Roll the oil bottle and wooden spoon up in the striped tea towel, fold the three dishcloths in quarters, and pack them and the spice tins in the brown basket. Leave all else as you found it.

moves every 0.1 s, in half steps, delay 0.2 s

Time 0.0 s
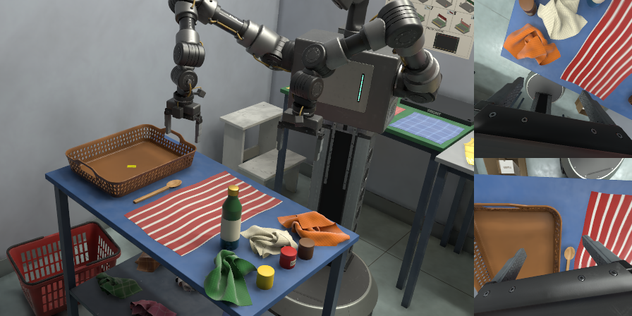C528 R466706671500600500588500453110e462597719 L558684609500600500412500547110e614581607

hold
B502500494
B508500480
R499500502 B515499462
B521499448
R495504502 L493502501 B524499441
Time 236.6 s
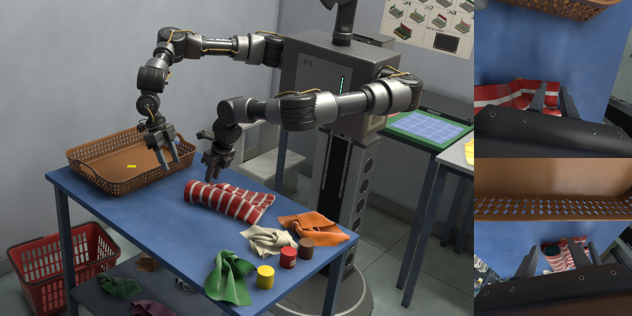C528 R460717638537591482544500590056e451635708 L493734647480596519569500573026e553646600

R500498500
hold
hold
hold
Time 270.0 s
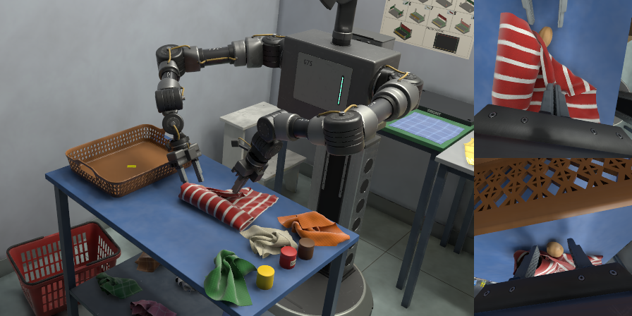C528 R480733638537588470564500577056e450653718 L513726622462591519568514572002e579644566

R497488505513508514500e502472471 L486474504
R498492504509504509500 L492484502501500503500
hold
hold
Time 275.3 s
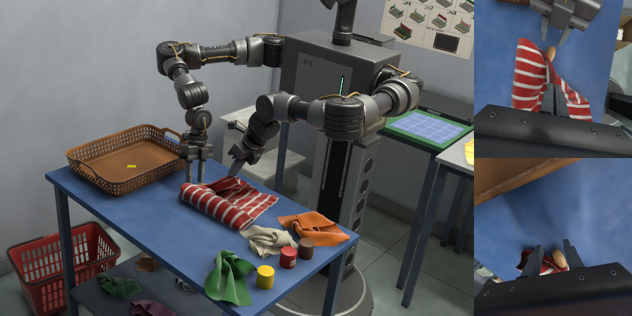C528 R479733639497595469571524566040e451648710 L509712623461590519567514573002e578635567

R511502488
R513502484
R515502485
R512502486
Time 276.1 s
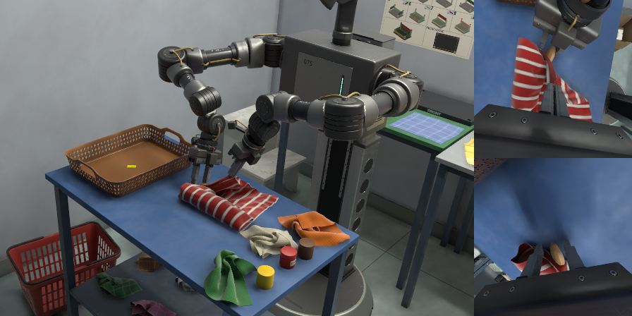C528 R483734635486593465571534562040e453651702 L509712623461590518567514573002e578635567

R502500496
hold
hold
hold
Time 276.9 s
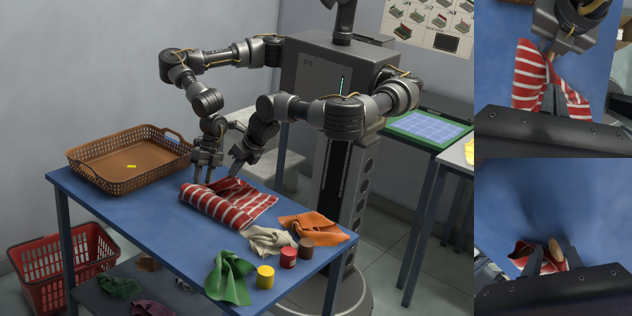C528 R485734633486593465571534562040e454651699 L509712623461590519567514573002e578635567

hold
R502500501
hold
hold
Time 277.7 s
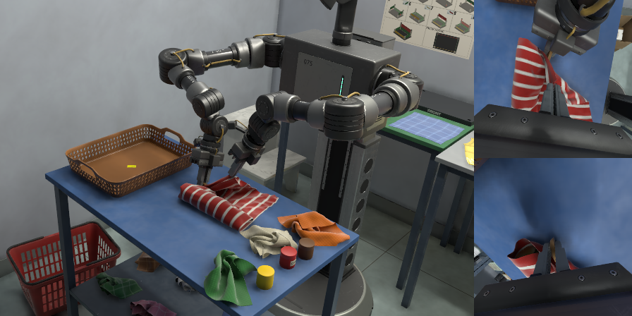C528 R485734633486592465570535562010e454651699 L509712623461590519567514573002e578635567

hold
L504506493e504496497
L508512486
L507516483
L507516483500502500500
L509516484
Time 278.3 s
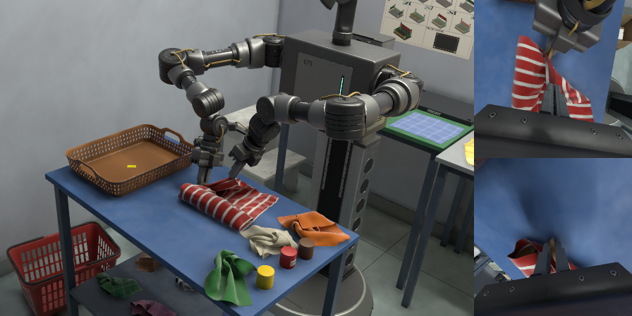C528 R485734633486592464570535562010e454651699 L510714621461590518567514573002e579635567

L509516482
L509516482
L507516483
L505518487
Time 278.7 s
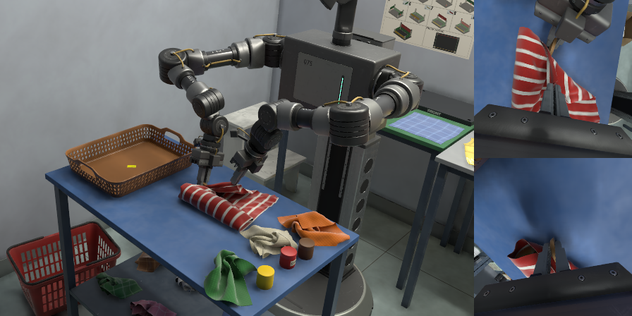C528 R485734633486592465570535562010e454651699 L512717618461590519568514572002e582638564

L504520488
L504522488498500499500
L504524488
L504522488
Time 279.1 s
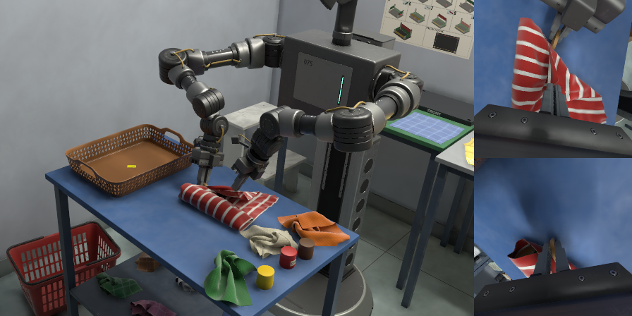C528 R485734633486592464570535562010e454651699 L513721615461590519568514572002e584641563

L503520490
L501512494
L502504496
L503500499
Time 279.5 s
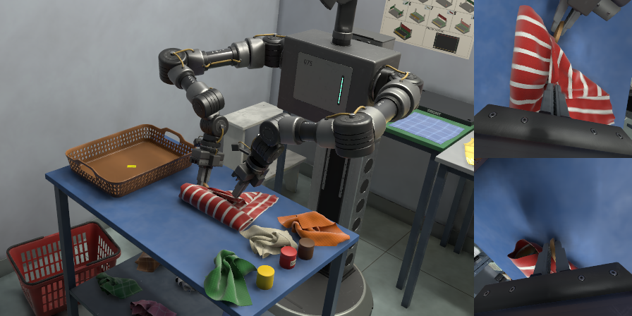C528 R485734633486592464570535562010e454651699 L513726612462591519568514572002e585644562

hold
hold
hold
hold
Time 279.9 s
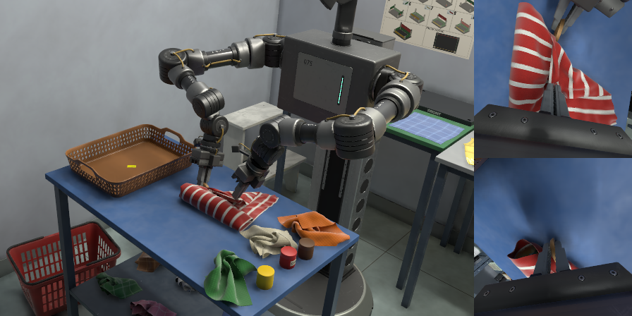C528 R485734633486592464570535562010e454651699 L514727612462590518568514572002e585645562

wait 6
L504500497
L506500494
L509500491
L509500491
L509500491
L511500492
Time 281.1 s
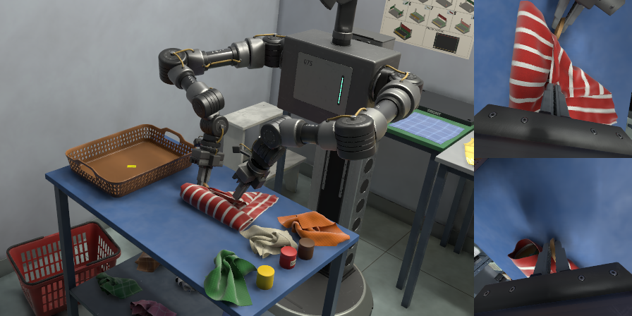C528 R485734633486592464570535562010e454651699 L514727611462590519568514572002e586645561

L508500493
hold
L504500497
hold
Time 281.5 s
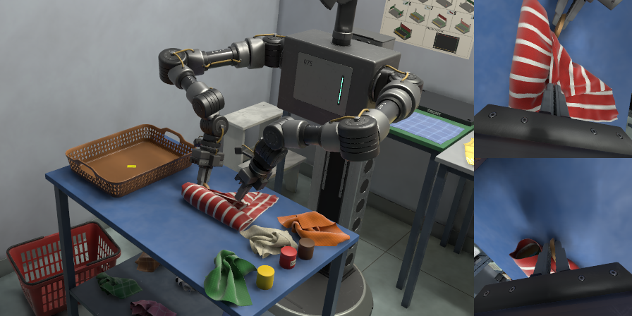C528 R485734633486592464570535562010e454651699 L516727610461590519568514572002e588645560

hold
L505500496
L508500493
L511500492
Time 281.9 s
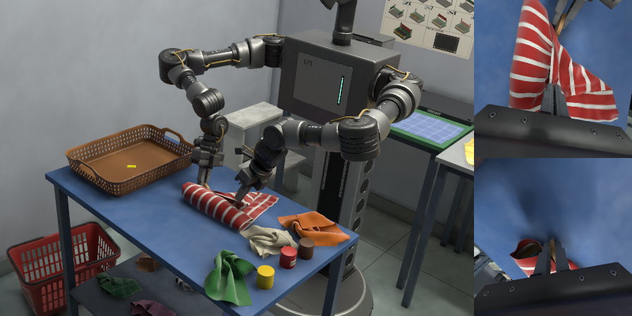C528 R485734633486592464570535562010e454651699 L516727610461590519568514572002e588645560

L512500491
L510500490
L513500489
L512500491
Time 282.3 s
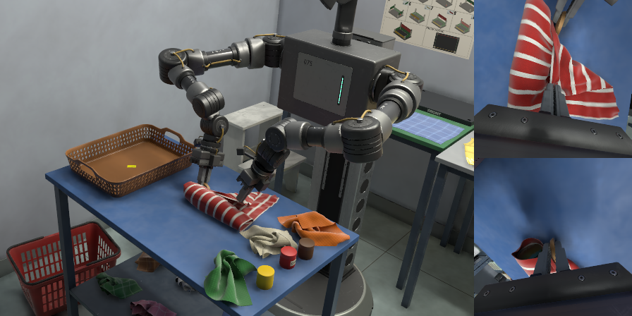C528 R486734632486592464570535562010e454651699 L517727609461590519568514572002e590645559

hold
hold
hold
L506500492
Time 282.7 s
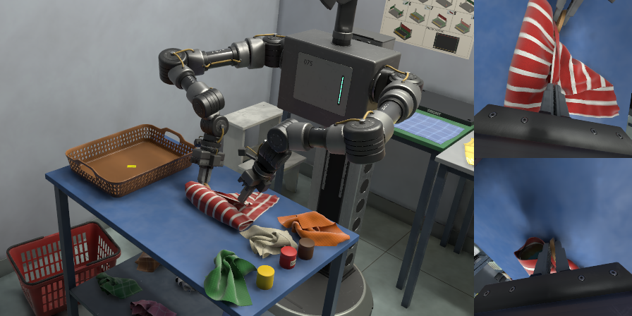C528 R486734632487592464570535562010e454651699 L518727608461590519568514572002e591646558

L510502490
L514502487e507488495
L517500486
L517500486
L517502484
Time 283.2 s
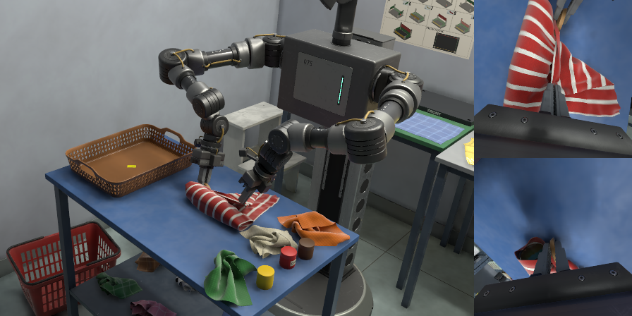C528 R486734632487592464570534562010e454651699 L519727607460590519568514572002e592645558

L516502483
hold
hold
hold
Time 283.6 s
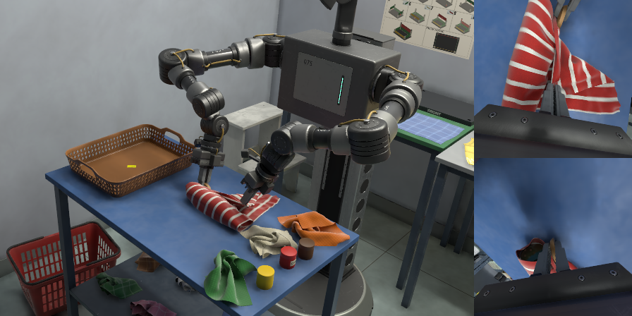C528 R486734632487592464570534562010e454651699 L520728606461590520568514572002e594645557

L509500491
L513500489
L517500486
L518502483
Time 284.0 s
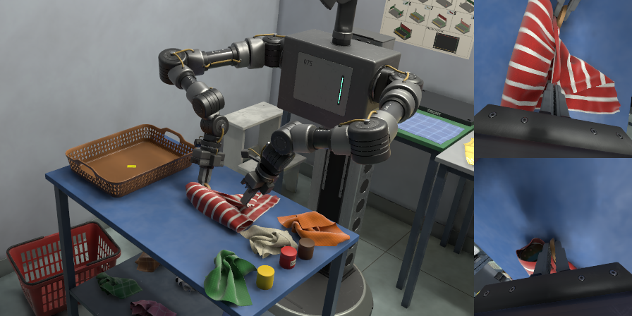C528 R486734632487592463570534562010e454651699 L520728606461590520568514572002e594645557

L518502483
L517500484
L517500484
hold
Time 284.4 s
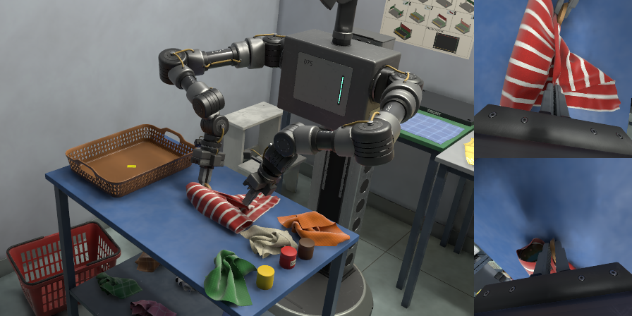C528 R487734632487592463570534562010e454651699 L522728605460590520568514572002e596645555

hold
L505500496
hold
hold
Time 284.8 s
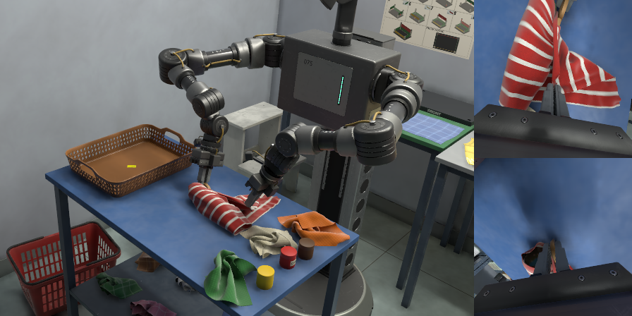C528 R486734633486592464570535562010e454651699 L524728603461590519568514572002e597645555

hold
hold
hold
hold
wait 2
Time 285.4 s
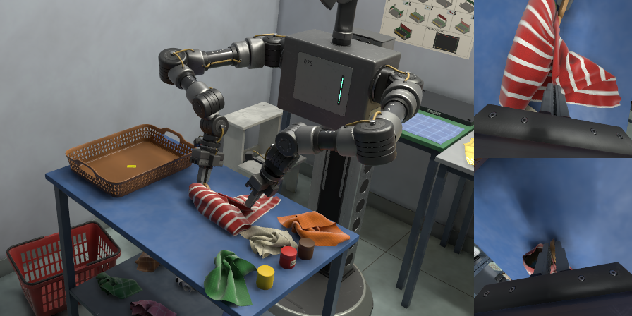C528 R485734633486592465570535562010e454651699 L524728603462591518568514572002e597644555

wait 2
R496498503
R494498506
R494498508
R492500507
R492500507
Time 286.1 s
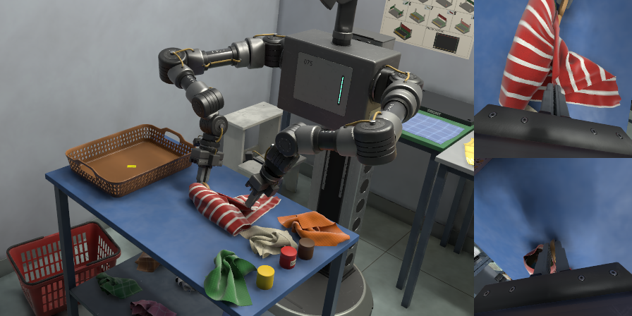C528 R485734633486592464570535562010e454651700 L524728603462591518568514572002e597644555

R492498507
R492498507
R491498509e498492508
R493500510e495490509
